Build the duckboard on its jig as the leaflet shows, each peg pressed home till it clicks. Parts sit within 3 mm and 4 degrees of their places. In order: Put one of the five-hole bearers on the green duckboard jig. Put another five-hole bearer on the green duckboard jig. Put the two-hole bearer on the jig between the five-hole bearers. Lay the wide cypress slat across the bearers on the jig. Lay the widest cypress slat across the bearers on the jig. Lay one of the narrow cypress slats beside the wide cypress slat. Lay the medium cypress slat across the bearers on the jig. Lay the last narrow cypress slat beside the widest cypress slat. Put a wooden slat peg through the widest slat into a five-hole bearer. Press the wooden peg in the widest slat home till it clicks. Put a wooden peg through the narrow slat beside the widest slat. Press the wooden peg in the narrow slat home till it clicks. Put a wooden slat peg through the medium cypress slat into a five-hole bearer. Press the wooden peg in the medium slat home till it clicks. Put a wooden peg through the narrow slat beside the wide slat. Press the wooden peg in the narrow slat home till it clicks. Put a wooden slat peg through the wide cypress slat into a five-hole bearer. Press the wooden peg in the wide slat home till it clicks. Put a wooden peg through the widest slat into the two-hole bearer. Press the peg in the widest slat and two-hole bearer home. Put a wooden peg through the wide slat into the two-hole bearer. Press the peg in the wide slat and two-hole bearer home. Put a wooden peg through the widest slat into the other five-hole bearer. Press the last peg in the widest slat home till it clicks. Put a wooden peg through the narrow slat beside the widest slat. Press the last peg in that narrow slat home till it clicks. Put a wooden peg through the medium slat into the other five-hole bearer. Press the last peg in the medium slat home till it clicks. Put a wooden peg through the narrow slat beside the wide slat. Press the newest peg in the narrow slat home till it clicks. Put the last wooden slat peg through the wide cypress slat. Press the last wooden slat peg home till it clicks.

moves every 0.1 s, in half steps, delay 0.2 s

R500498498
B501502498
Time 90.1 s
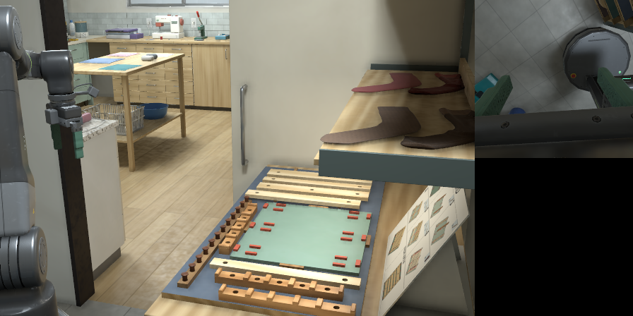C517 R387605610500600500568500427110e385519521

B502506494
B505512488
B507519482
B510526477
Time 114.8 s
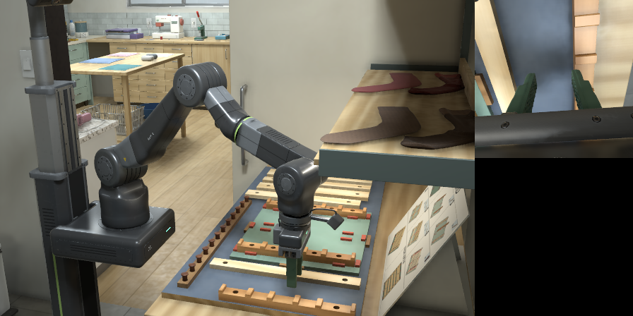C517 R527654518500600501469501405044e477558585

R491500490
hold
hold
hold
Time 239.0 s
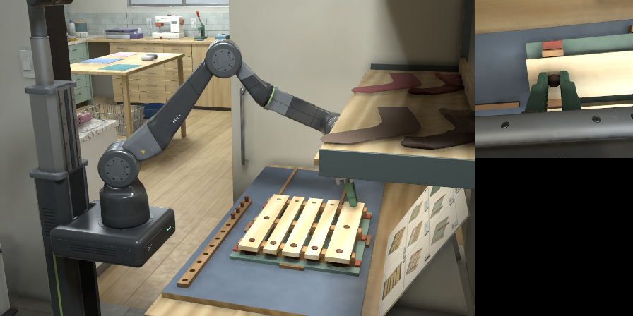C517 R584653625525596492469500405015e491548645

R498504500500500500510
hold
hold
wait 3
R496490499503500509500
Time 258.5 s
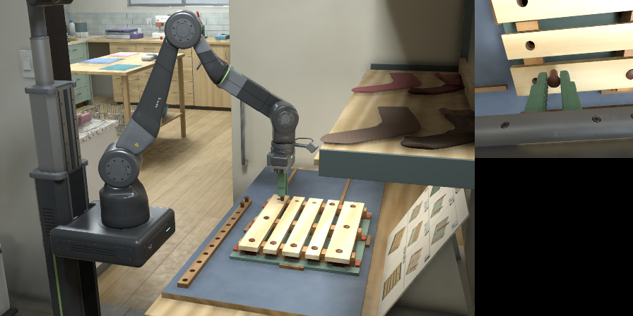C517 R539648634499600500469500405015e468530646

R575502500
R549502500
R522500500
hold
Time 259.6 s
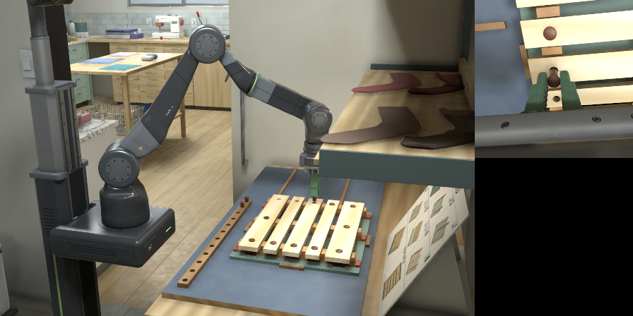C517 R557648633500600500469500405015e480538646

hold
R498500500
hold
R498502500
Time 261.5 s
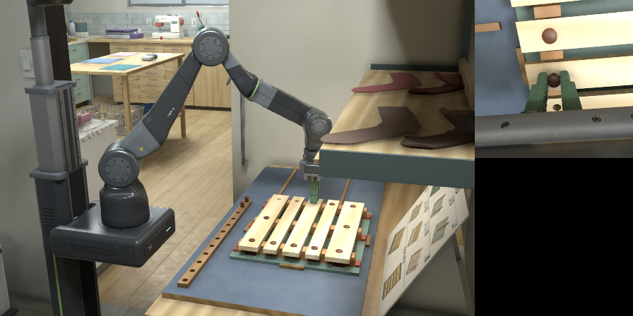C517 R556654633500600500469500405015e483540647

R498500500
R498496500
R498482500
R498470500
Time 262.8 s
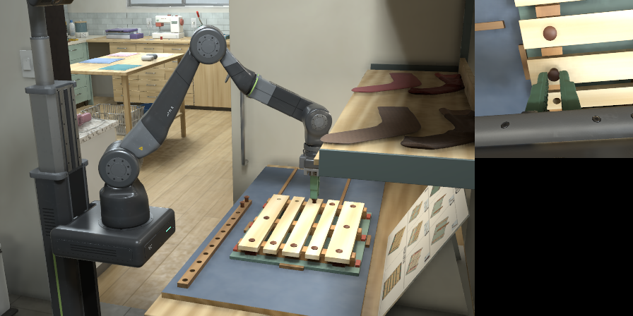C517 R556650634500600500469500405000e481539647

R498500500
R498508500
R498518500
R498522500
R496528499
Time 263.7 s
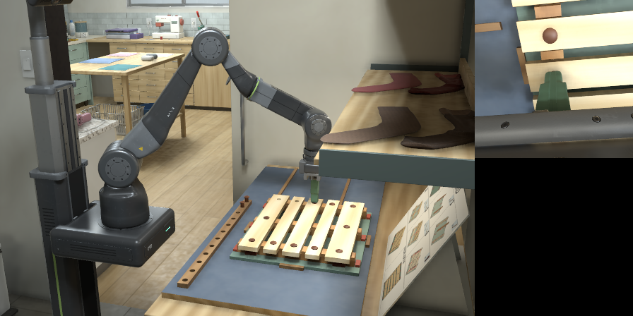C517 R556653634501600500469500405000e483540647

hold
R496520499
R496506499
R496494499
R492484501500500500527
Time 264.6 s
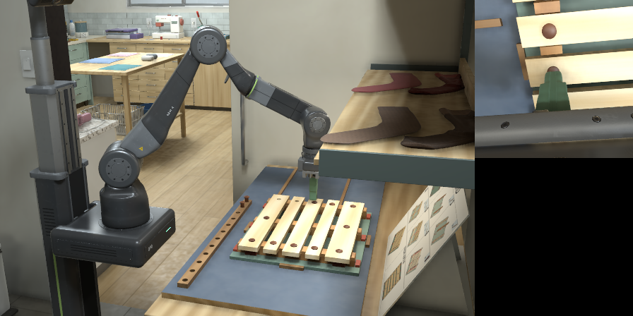C517 R553651634500600500469500405000e478537647

R399498520
R399498520
R400498518
R400500518
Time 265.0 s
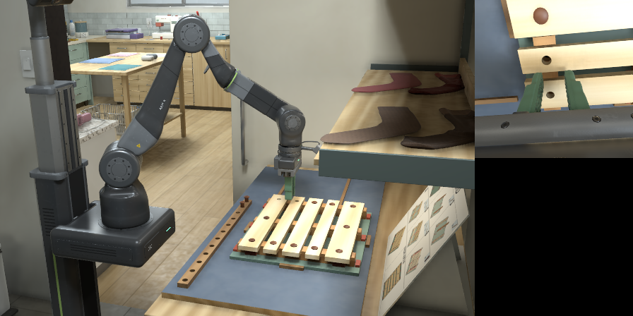C517 R533651638500600500469500405027e464528649

R400508518
R406514519
R427514514
R452510508
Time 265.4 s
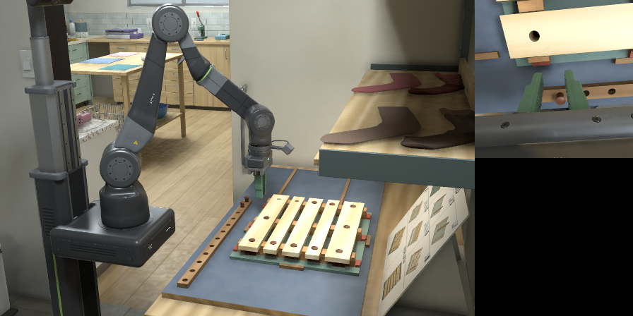C517 R512652643500600500469500405027e451523650

R477506502
R494502501
hold
hold
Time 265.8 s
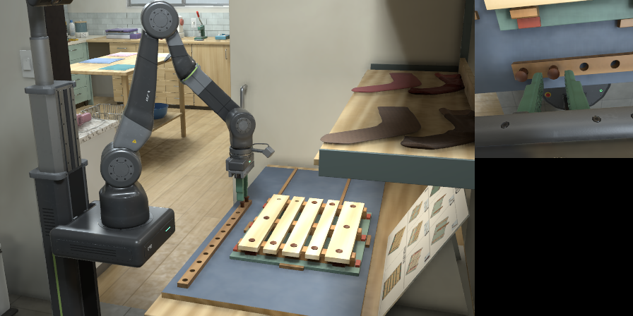C517 R503654644500600500469500405027e448522650

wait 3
R500500500
hold
hold
R498512498
R498524498
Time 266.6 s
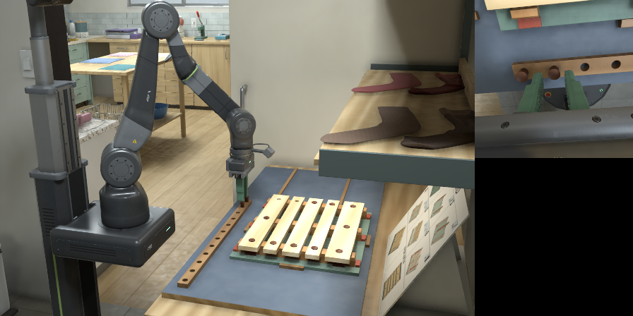C517 R503654645500600500469500405027e448522650

R498524500
R500516500
R498508500
hold
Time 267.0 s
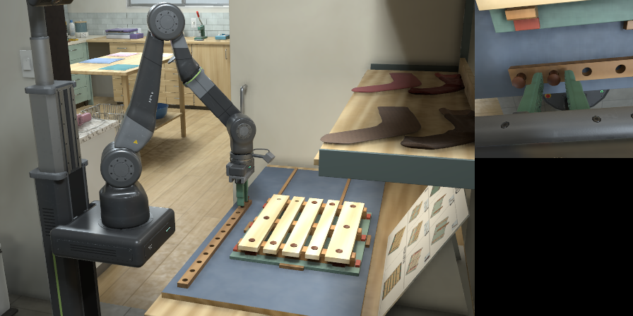C517 R503659644500600500469500405027e452523651

hold
R498498500500500500473
hold
hold
R500500500
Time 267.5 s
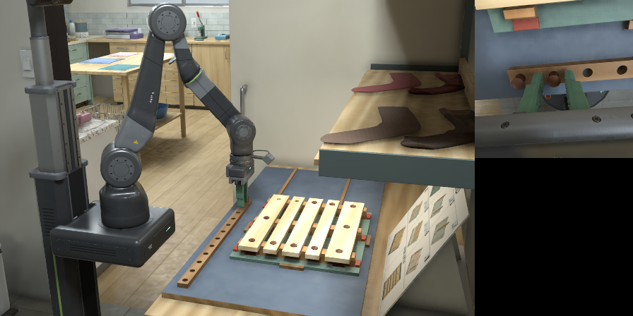C517 R503659644500600500469500405023e453523651

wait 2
R498498500
R500488500
R502472498
R519456495
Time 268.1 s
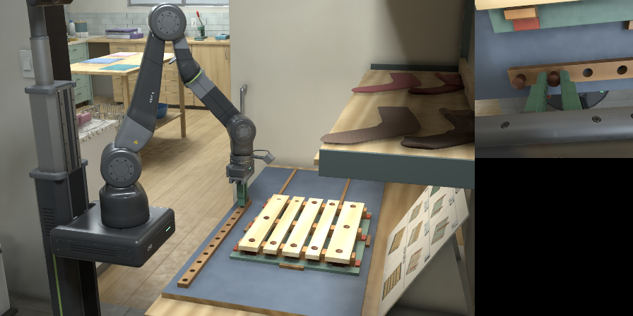C517 R503659644500600500469500405015e452523651

R540446492
R565458488
R585476486
R598490484
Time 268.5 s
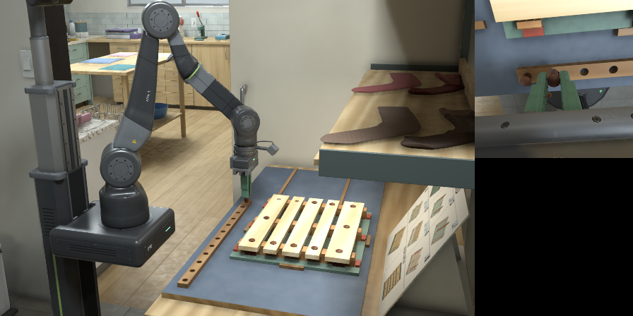C517 R510649643500600500469500405015e449522649

R600498484
R596500483
R590500484
R569502487
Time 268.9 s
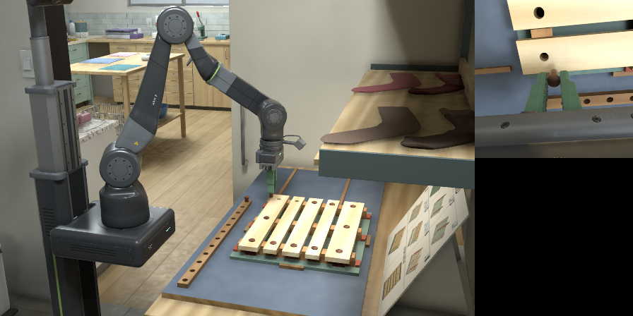C517 R531648640499600500469500405015e464528649

R544502491
R519500495
hold
hold
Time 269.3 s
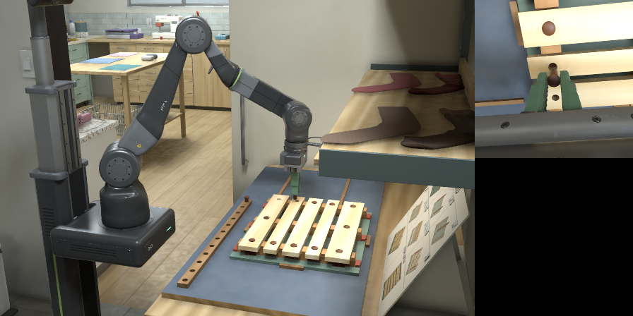C517 R544648637500600500469500405015e472533648

hold
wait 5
R498502502
R498506502
R498512500
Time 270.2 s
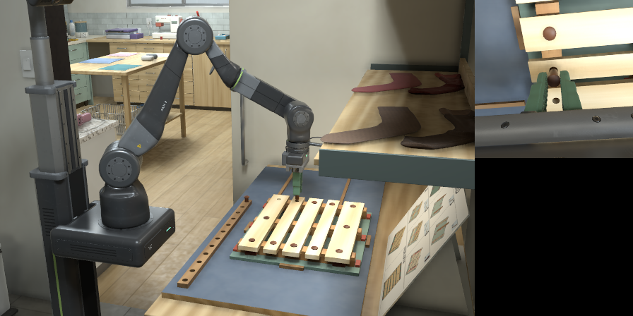C517 R544648637500600500469500405015e472533648

R498516500
R498516500
R498514500
R498512500
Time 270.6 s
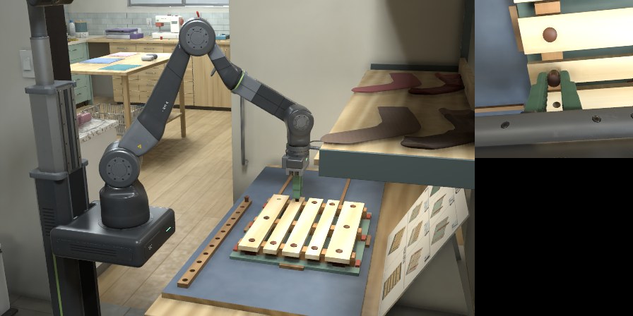C517 R544652638500600500469500405015e474534648

R498514500
hold
hold
hold
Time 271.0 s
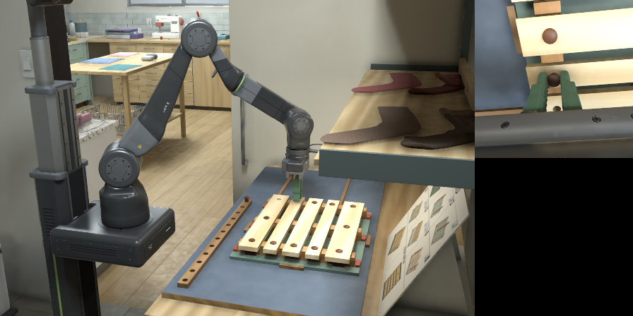C517 R544654638500600500469500405015e475535648

R498504500500500500510
R498504500500500500509
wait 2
R496488499
R496474499
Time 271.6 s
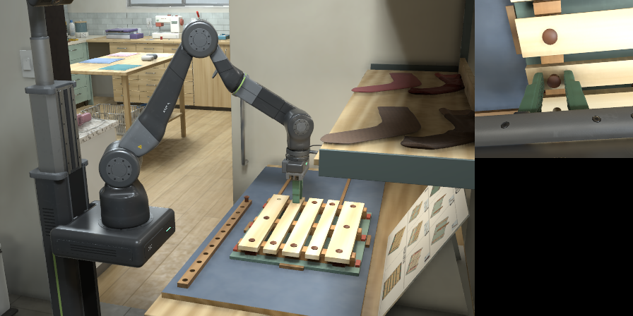C517 R544654638500600500469500405025e475535649

R496472499
R498484500
hold
R498498500
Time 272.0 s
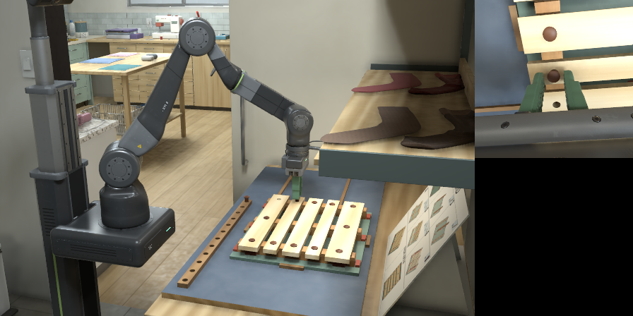C517 R544650638500600500469500405024e473533648

R496498499500500500476
hold
R498498500
hold
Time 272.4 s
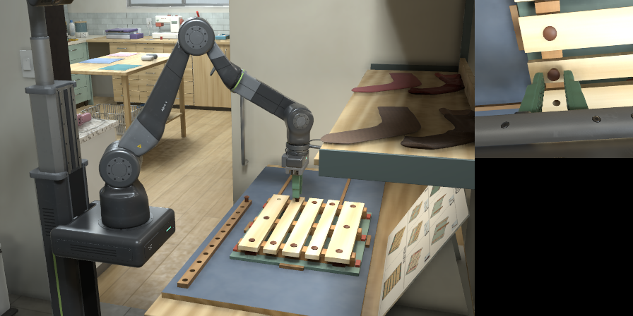C517 R544650638500600500469500405024e472533648

hold
hold
R498500500
R498508500
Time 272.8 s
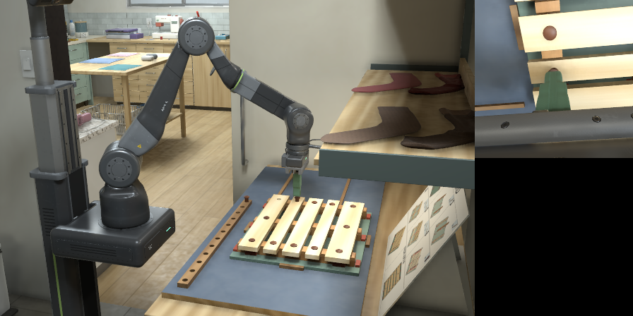C517 R544650638500600500469500405000e472533648

R498518500
R498522500
R498528498
R498534498
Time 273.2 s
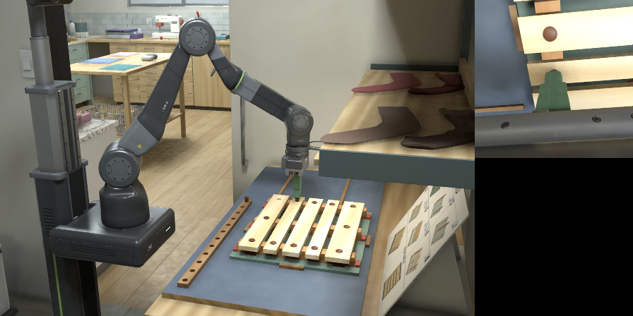C517 R544652638500600500469500405000e474534648

R498534498
hold
R498532500
hold
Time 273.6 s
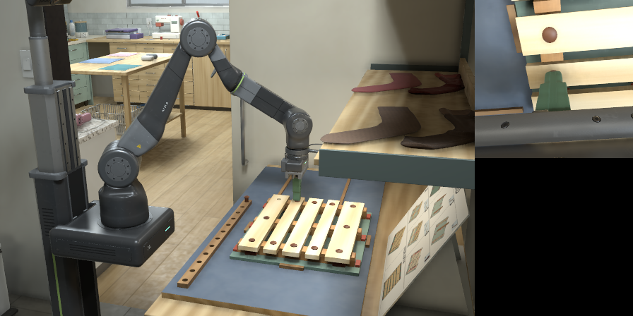C517 R544653638501600500469500405000e475535648

hold
R498520498
R498508498
R498496500
R494484501500500500527
R478482509
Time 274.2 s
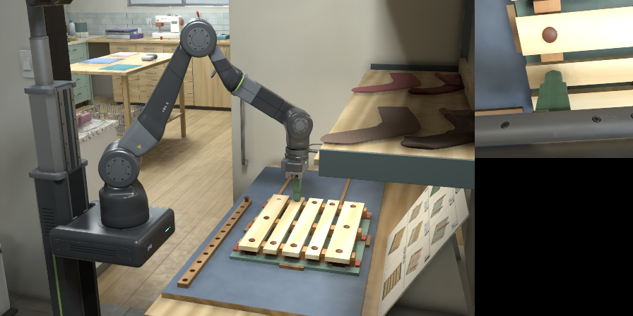C517 R544653638500600500469500405000e474534648

R457490517
R432496530
R417498537
R410500540
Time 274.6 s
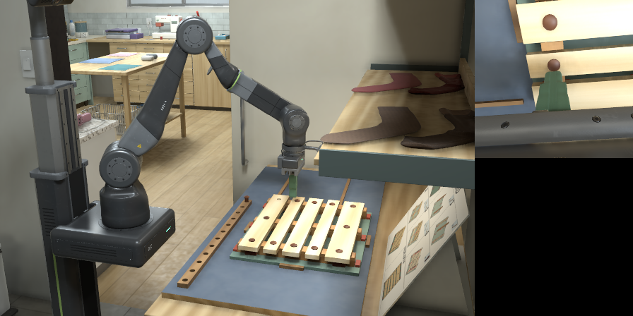C517 R538651640500600500469500405015e467530650

R410502540
R410508540
R415512539
R434514530
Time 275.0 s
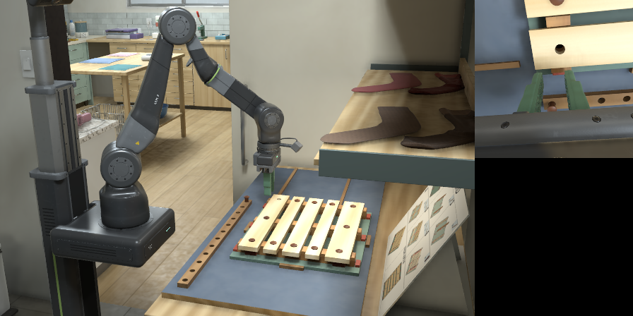C517 R519652649500600499469500405027e455524653

R459510518
R481506507
hold
R498500500
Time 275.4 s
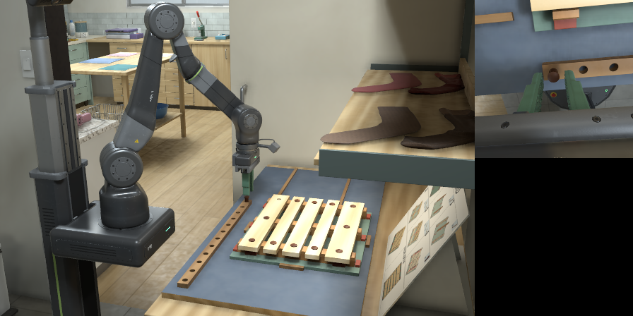C517 R507654655500600499469500405027e450523655

hold
R498502500
R498512498
R498522498
R500522500
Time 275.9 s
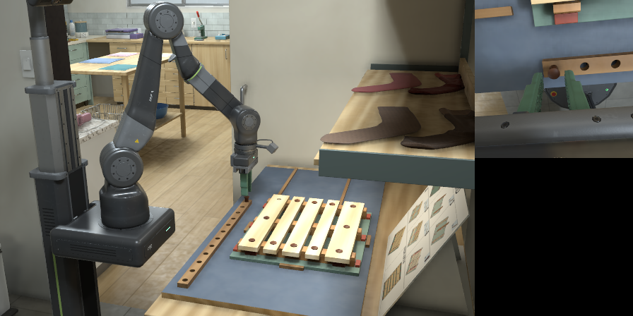C517 R507655655500600500469500405027e451523655

R500516500
R500508500
hold
hold
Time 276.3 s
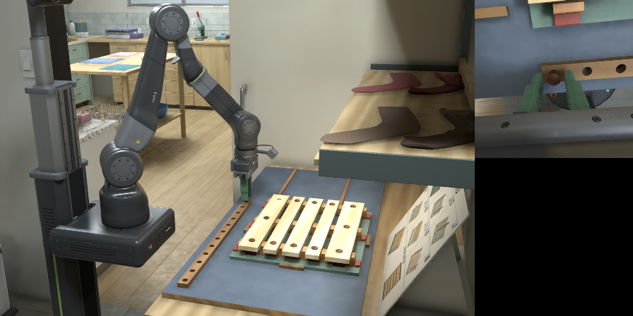C517 R507659655500600500469500405027e454524656

R498498500500500500473
hold
hold
R498500498
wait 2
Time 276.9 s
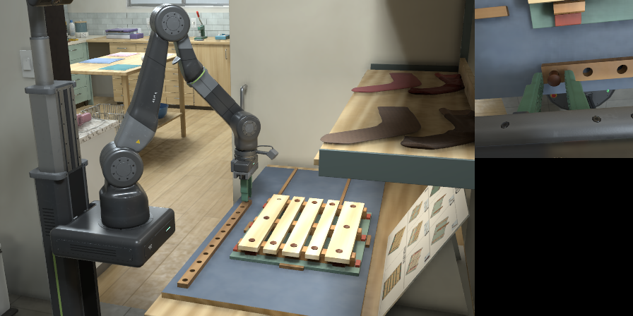C517 R507659655500600500469500405016e454524656

R498498500
R498488500
R500474498
R509456493
R523446485
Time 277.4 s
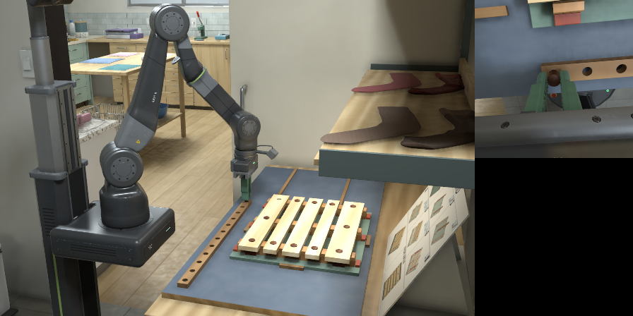C517 R507657655500600500469500405015e452523655

R547456473
R569476461
R580492454
R580498456
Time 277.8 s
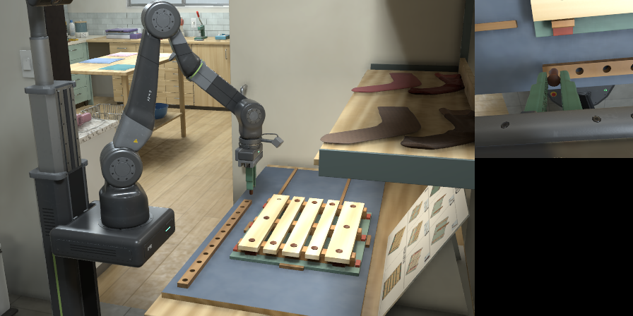C517 R514648651500600500469500405015e452523652

R562502466
R538502478
R516500488
hold
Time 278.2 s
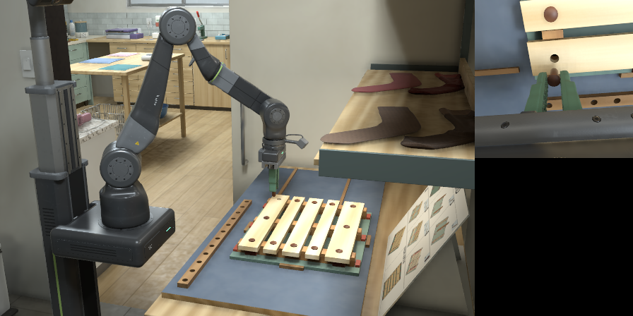C517 R529648643499600500469500405015e462527650

R498500500
hold
hold
R498502502
R498508502
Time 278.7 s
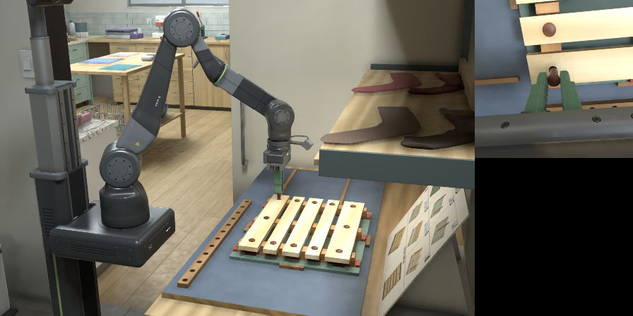C517 R531648642500600500469500405015e462527650

R498514502
R498516500
R498516500
R498514500
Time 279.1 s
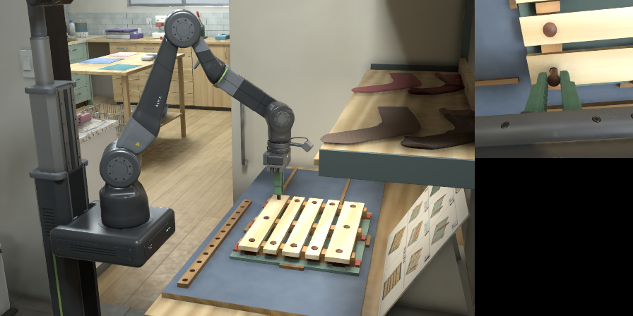C517 R531650642500600500469500405015e464528650

R498514500
R498514500
R498508500
hold
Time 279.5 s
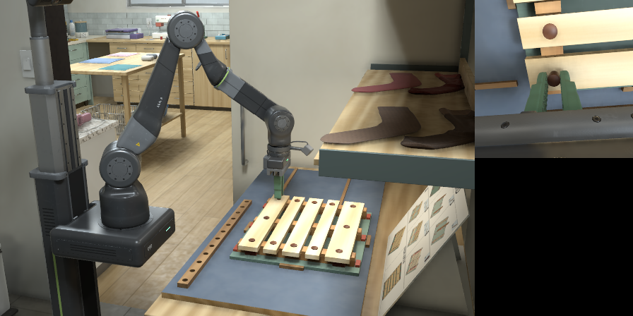C517 R531653642500600500469500405015e466529650

hold
R498504500500500500510
R498504500500500500509
hold
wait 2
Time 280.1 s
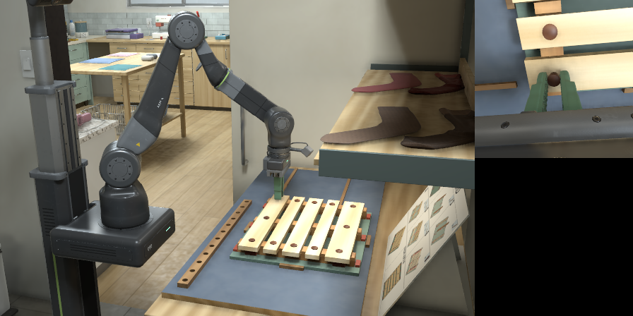C517 R531654642500600500469500405024e466529650

R498498500
R498490500
R498474498
R498470498
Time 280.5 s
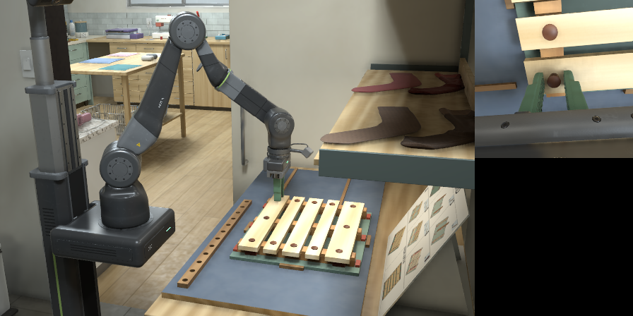C517 R531654642500600500469500405024e466529650

R498482500
hold
hold
R498500500500500500476
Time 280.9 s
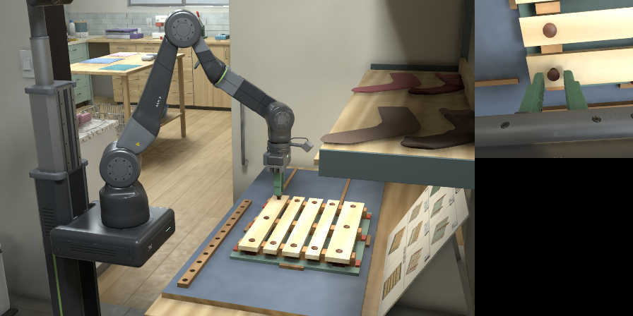C517 R531650642500600500469500405024e463528650

hold
hold
hold
hold
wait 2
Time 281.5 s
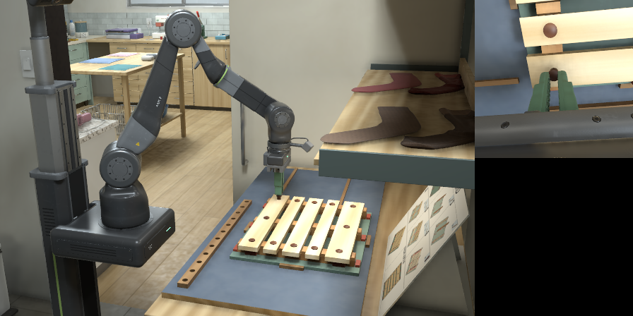C517 R531650642500600500469500405000e463528650

R498508500
R498518500
R498524500
R498528500
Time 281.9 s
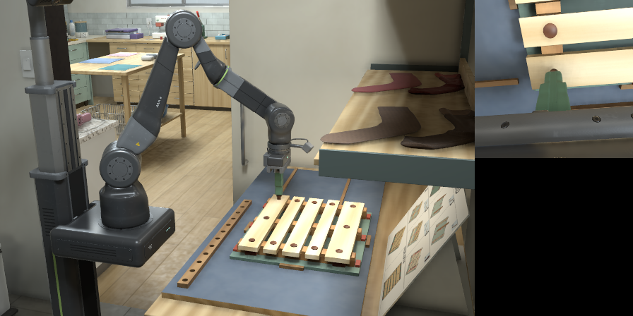C517 R531651642500600500469500405000e464529650

R498536500
R498534500
R498532500
hold
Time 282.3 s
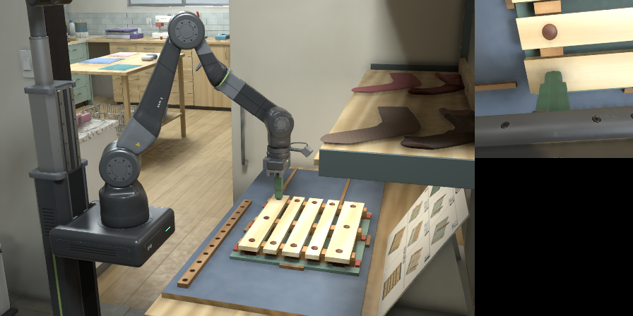C517 R531653642501600499469500405000e466529650

hold
R498504500
R494478499502500502540
R468454499502500500540
R437442500500500498540
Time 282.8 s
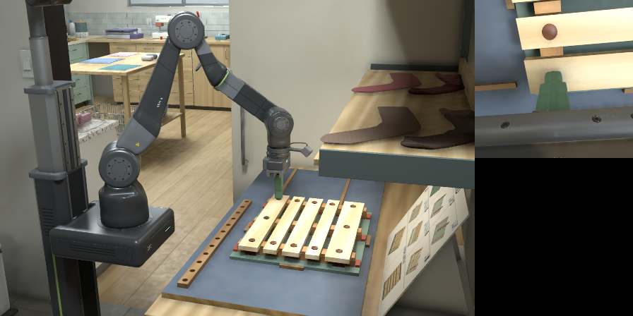C517 R531653642500600500469500405000e464529650

R423444502500500500540
R423448500500500500538
R425450500
R427452500
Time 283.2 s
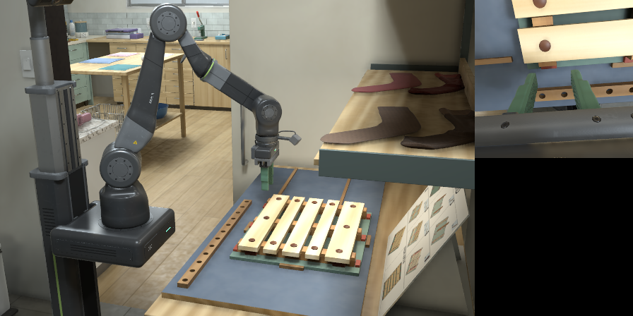C517 R518642642500600500469500405061e446521648

R443462499
R462476500
R482488501
hold
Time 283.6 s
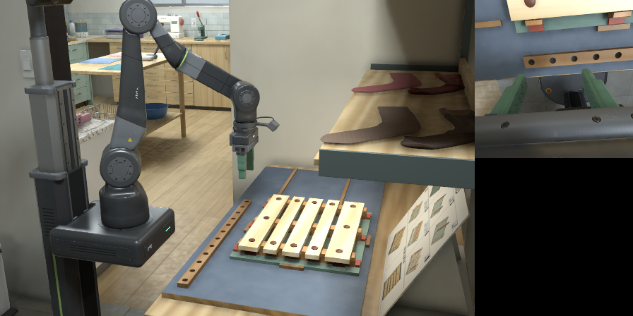C517 R505633642501600500469500405070e430517646

hold
hold
hold
hold
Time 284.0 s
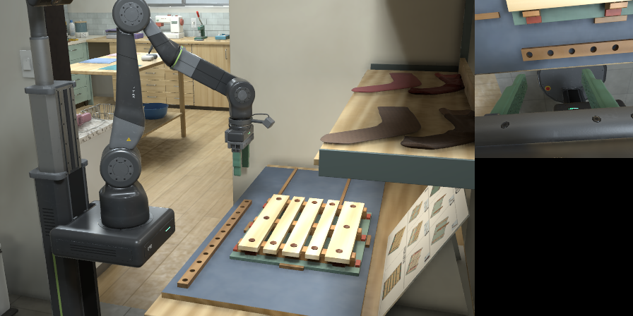C517 R503632642500600500469500405070e430517646

hold
R500502498
hold
R500500500
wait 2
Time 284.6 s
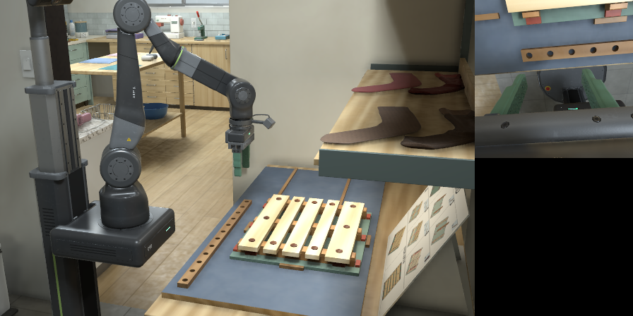C517 R504632642500600500469500405070e430517646

hold
hold
hold
hold
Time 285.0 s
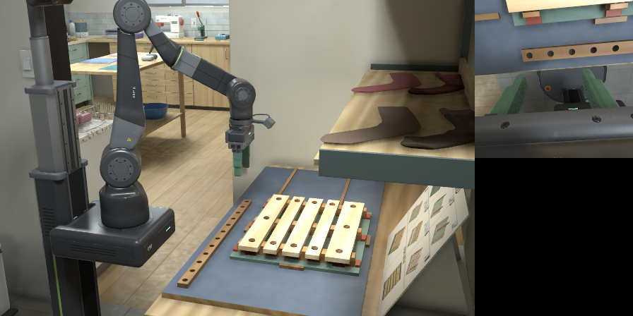C517 R504632642500600500469500405070e430517646

hold
hold
hold
hold
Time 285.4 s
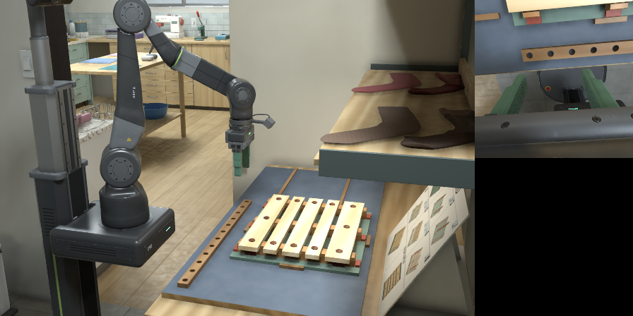C517 R504632642500600500469500405070e430517646

done
